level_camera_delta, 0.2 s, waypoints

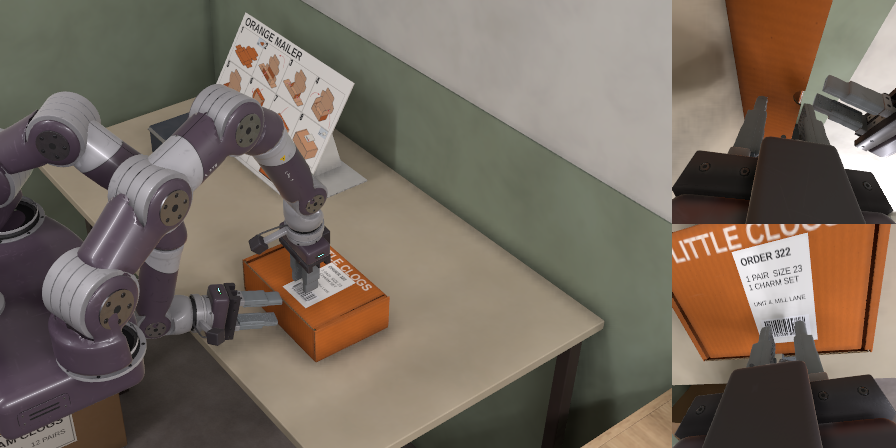R -55 1240 1494, -1 99 16, 57 14 -81, 25. L -116 1288 1465, 92 21 33, 20 -98 7, 38. Base. Camera 1349, 0 60 80, 100 0 0

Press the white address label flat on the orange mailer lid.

R505458488496500497525 L472476512498503506525 B500500500
